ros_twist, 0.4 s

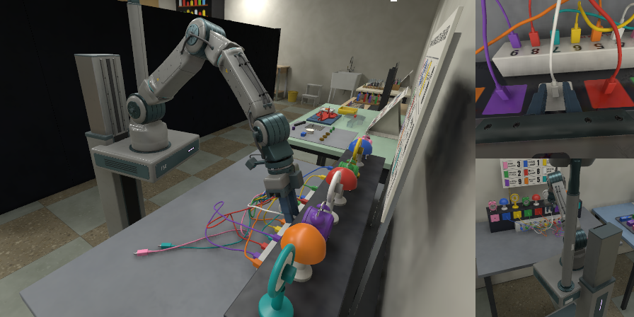R 687 -225 142, 36 -9 -93, 21 98 -1, 26. Camera 729 -752 526, -32 85 -42, 93 37 4

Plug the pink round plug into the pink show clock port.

twist: {linear: {x: -0.154, y: -0.011, z: 0.079}, angular: {x: 0.01, y: -0.01, z: -0.58}}
gripper: {position: 0.026}
